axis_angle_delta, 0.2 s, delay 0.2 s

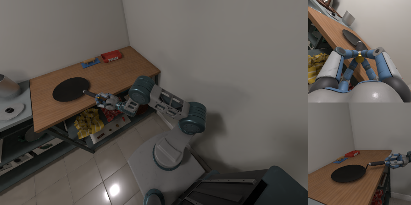R 619 183 52, 84 54 0, 54 -84 -7, 17, tips 0 -18 156, 18 0 157, 0 18 157, -18 0 157. Base. Camera 1 123 661, 49 -32 -81, -55 -83 0

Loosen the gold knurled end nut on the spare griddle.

position: -0.1 0.0 0.0; rotation: -0.84 -0.54 0.00 49.7; gripper: 0.2; thumb: 0.0 2.5 -1.5; index: -3.7 0.0 -2.7; middle: 0.0 -3.7 -2.7; ring: 3.7 0.0 -2.7
base: 0.0 0.0 0.0
